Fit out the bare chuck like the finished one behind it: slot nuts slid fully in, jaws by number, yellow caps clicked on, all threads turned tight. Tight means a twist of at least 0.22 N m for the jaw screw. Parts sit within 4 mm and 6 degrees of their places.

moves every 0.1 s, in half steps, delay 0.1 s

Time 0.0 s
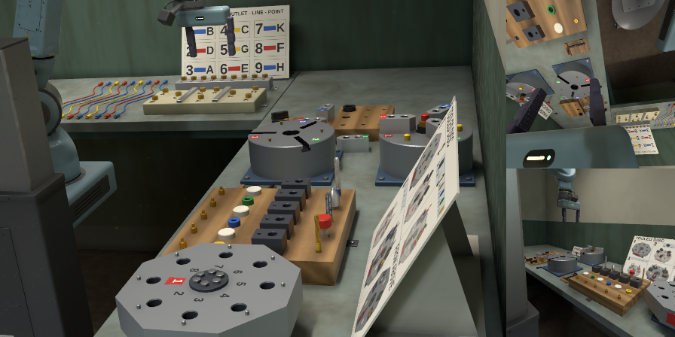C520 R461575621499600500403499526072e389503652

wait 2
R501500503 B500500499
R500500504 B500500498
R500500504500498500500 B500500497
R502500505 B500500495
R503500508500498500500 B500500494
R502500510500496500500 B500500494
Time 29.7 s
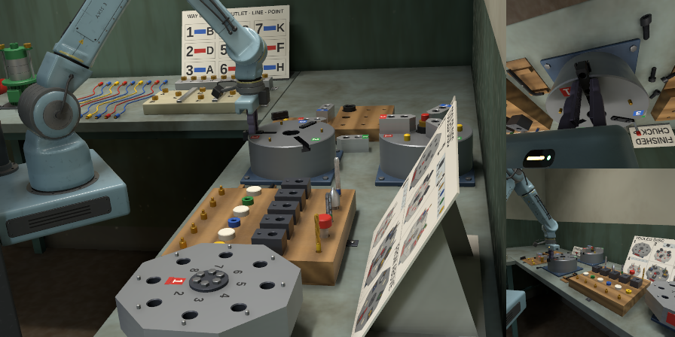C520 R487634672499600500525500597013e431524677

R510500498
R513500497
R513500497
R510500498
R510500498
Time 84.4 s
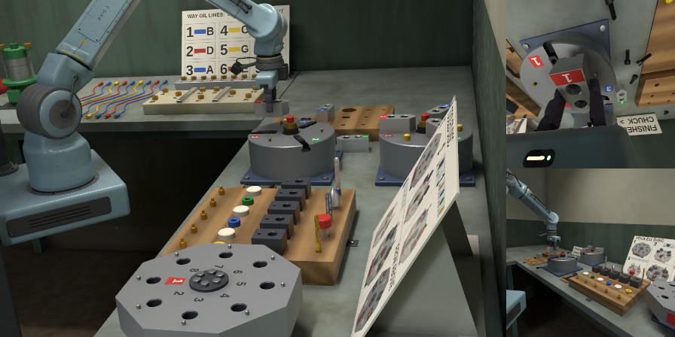C520 R497622678499600501524499597035e428528687

R490522475499502502500
R496520491
R499512497
R501500498498500499500
hold
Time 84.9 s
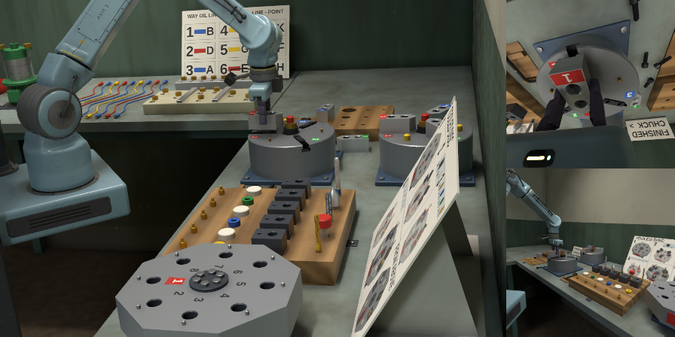C520 R495627673498600501525500597035e430529686

R500496500
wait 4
R497498501
R496500500
R496502500498500499500
R496504500
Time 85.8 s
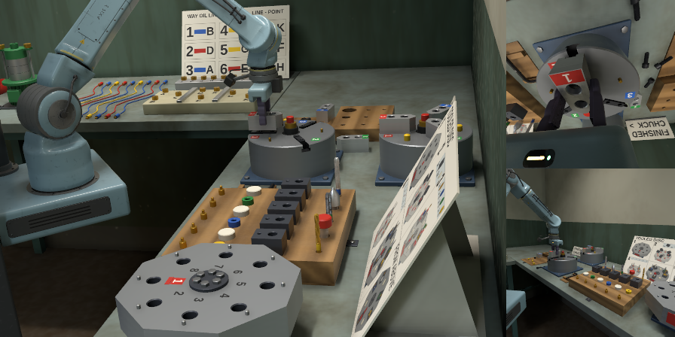C520 R495628673499600500525500597035e430529687

R497504501
R500506500
R500506500
R498504499
R498502499
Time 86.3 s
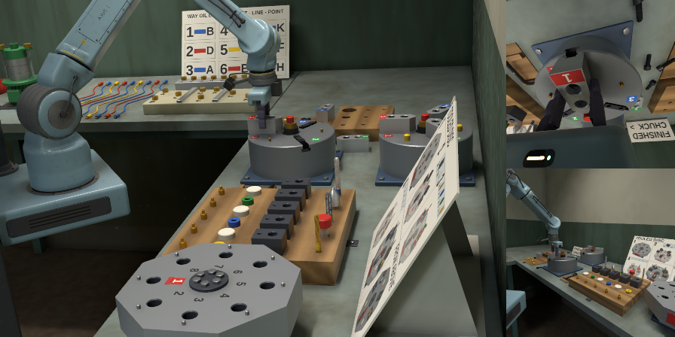C520 R494630673499600500525500597035e431530687

R500500500
hold
hold
R500496500
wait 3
R500500500500500500510
R500500500500500500508
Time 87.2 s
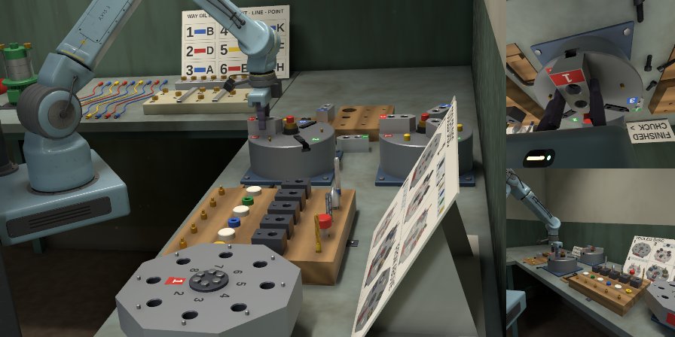C520 R494631673499600500525500597035e431530687

hold
hold
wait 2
R500490500
R499476502
R503458504
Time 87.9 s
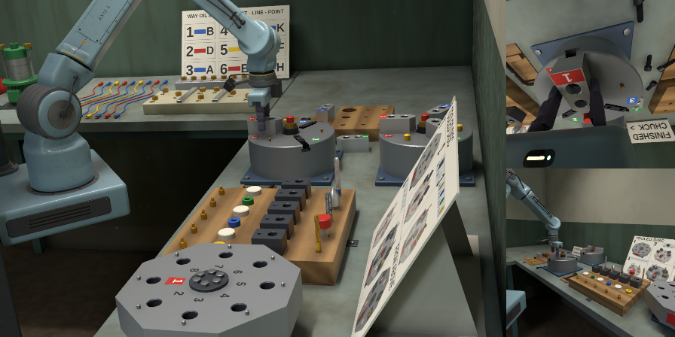C520 R494629673499600500525500597043e430529687

R508448506
R521456511
R540476518499500497503
R567498527498498495500
R585512536499498493500
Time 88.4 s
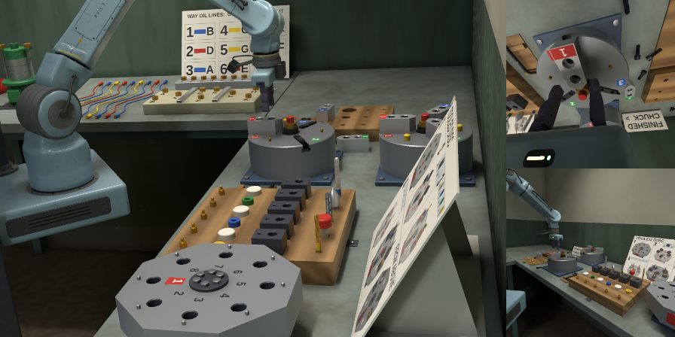C520 R499620676500600499525500597043e429528687

R599518538500498491500
R607522540499496488500
R607526540497496487500e562582515
R605534541497498487500e563592513
R598550540499498488500
